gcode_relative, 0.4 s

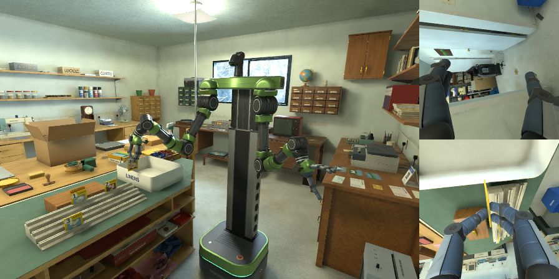R 656 -341 188, 31 10 -94, -5 99 9, 0, tips 0 -8 145, 12 7 146, -12 7 146. L 369 637 196, 55 78 -31, -18 -25 -95, 126, tips 0 75 145, 12 -74 147, -12 -74 147. Base. Camera 1383 761 587, -79 -58 -22, -60 80 1

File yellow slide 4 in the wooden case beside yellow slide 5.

T1 G91 G1 X-83.2 Y-48.8 Z-0.1 A0.4 B-1.0 C0.7 S0.0
T2 G91 G1 X0.0 Y-0.3 Z0.2
